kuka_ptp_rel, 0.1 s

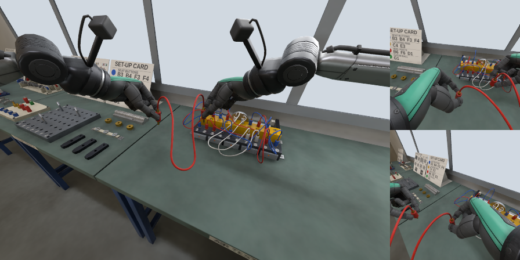R joints 133 56 -105 117 88 -45 80, 536 -49 247, 1 61 -79, 100 0 1, 3, tips 16 34 125, 16 59 126, 7 45 64, -10 43 57, -22 41 52. L joints 117 62 -87 116 87 -53 73, 536 86 247, 0 -61 -79, -100 0 0, 8, tips 15 -25 124, 17 -51 125, 6 -45 64, -10 -43 57, -22 -42 52. Torso joints 171. Base. Camera 189 -2 430, 82 -4 -58, -4 -100 1

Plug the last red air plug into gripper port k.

R: PTP_REL {A1 0.13, A2 -0.02, A3 0.03, A4 0.19, A5 -0.13, A6 -0.10, A7 0.26}
R: GRIP(0.0)
L: PTP_REL {A1 0.04, A2 0.25, A3 0.05, A4 0.24, A5 0.05, A6 0.00, A7 -0.01}
L: GRIP(0.0)
SET_base({forward 7.2, left 1.3, turn_left -2.71})
